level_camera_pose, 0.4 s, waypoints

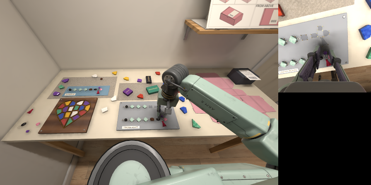R 126 461 269, 0 100 0, 98 0 -17, 27. Base. Head -11 49. Camera 1290, 0 75 66, 100 0 0
R532615317500600500598500483027 B500500500 E500500

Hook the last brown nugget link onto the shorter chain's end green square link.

R503612339501600500600500493027
